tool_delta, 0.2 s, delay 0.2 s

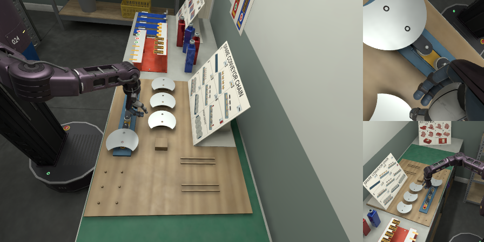R -98 618 515, 66 75 2, -75 66 -3, 10, tips 13 28 104, 20 51 105, 5 51 105, -8 34 55, -18 33 50. Base. Camera 1527, 8 78 61, 99 -11 0

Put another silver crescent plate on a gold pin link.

R499500503500500500499t500500500i500500500m500499500r500500499l500500499 B500500500
